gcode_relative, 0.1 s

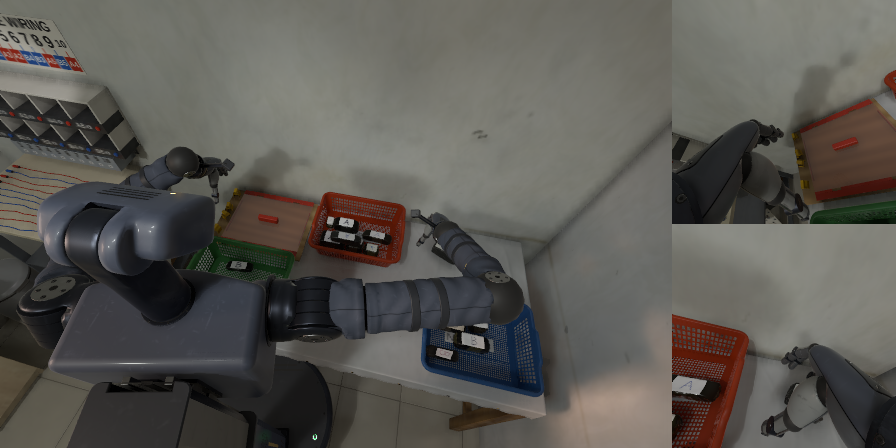R 476 -583 891, 18 19 -96, 85 -53 6, 86, tips 15 -4 125, 24 97 125, 7 97 125, -10 40 66, -21 39 60. L 542 94 1048, 0 0 -100, -100 0 0, 96, tips 15 12 123, 21 -106 124, 4 -106 125, -13 -107 122, -28 -104 102. Base. Camera -150 -250 1780, 60 -2 -80, -1 -100 2

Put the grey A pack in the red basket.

T1 G91 G1 X-2.1 Y-22.5 Z-3.0 A0.4 B0.6 C-1.4 S85.9
